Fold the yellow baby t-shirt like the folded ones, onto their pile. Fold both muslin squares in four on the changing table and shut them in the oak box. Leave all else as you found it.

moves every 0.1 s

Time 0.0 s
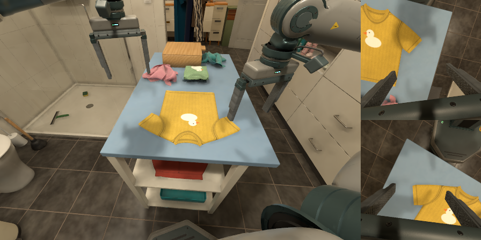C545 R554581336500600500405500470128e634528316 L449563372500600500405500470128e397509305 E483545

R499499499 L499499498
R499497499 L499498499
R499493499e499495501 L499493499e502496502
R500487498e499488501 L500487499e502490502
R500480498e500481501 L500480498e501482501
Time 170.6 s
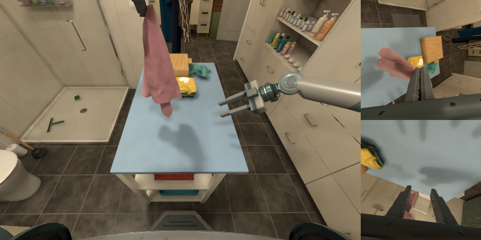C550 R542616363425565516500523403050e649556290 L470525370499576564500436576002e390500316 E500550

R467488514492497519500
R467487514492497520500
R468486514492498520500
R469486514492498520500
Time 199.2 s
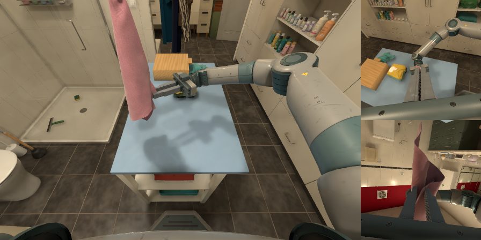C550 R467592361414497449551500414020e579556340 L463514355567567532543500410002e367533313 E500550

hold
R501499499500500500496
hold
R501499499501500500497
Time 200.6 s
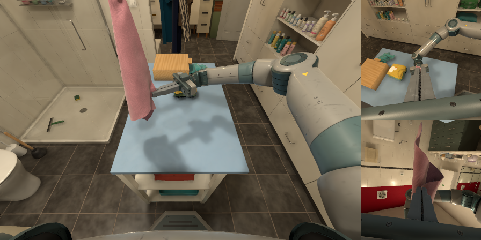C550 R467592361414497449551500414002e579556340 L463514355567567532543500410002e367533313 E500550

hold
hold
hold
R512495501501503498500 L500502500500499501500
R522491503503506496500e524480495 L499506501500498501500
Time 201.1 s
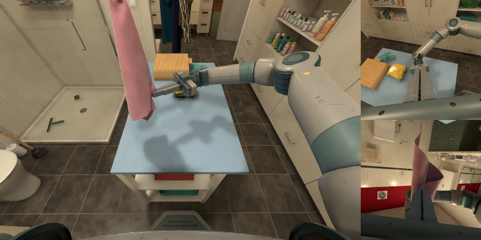C550 R469592361413498451549500413002e580556340 L463514355567567532543500410002e367533313 E500550

R531488505504508494500 L499509501500497501500
R533487505504509493500 L499509500500497501500
R533488505504509492500 L498509501499498502500
R533488506504509492500 L497509502499498502500
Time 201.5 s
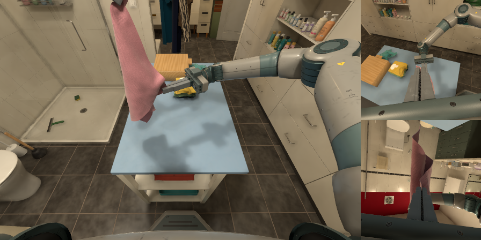C550 R479588364408508461540501408002e593546336 L462518356565568534546500411002e365535312 E500550

R533488506505508492500 L498510503499497502500
R533488506505508493500 L498510502
R533488505505508493500 L498510501500497501500
R533488505504509493500 L497509501500497501500
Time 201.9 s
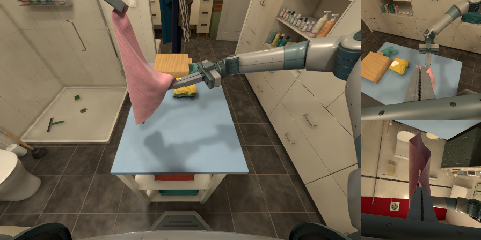C550 R489585366406516469532502405002e605537330 L461522357563569535549500413002e364536312 E500550

R533488505504509492500 L497509501499497501500
R533488506504509492500e528481478 L497509502499497501500
R532486505505509492500e528483477 L497511502499497501500
R532486504505508492500e527484476 L497513502500497501500
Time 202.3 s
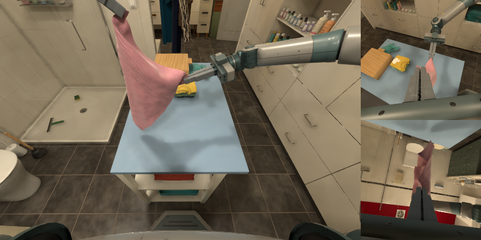C550 R501580368406527482520505402002e615529322 L459525359561570537553500415002e364537311 E500550

R530482502505508490500e523477476 L497516503499497502500
R529481499504507488500e519473476 L497520503499497502500
R527479497504507485500e515468475 L497524504499496502500
R527478496504506484500e512467475 L497526504499496502500
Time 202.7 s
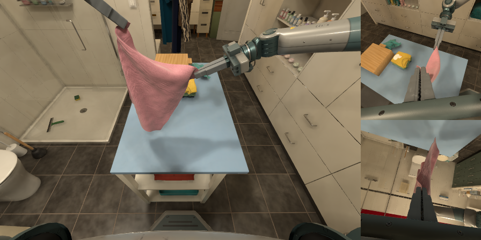C550 R511574369409541492513508401002e623520313 L458532360558572539556500417002e362540310 E500550

R526476496505506484500e509466475 L497526505499496502500
R526476495505506485500e507466475 L497527505498496502500
R526476495504506485500e505467475 L497527505498496502500
R527476495504506484500e504469476 L497528505499496502500
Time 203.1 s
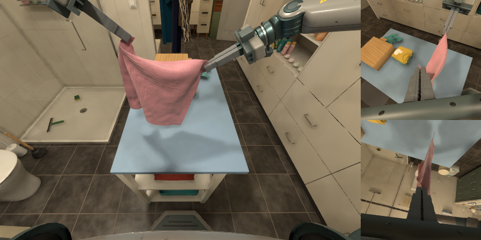C550 R520566368418557501507511401002e627508303 L457542363554574540560500420002e361544309 E500550

R527476495504506484500e502471477 L497527505499496502500
R527475495504506484500e501472477 L497527505499496502500
R527475495504506484500e500474477 L497527504498496502500
R526476496504506485500e499477480 L496525504499496502500
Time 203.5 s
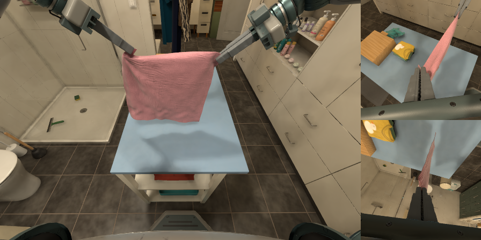C550 R529558366430571509502515401002e628498295 L456551365551576541563500423002e359548309 E500550

R518483497503504489500e499485487 L497518503499497502500
Re499493495 L498509501
R503497498
hold
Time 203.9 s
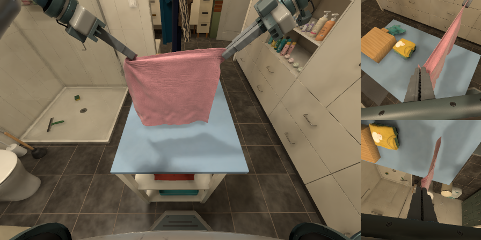C550 R532555366436576513501517402002e628494291 L456555366549576542565500424002e359551308 E500550

hold
hold
hold
R501499499
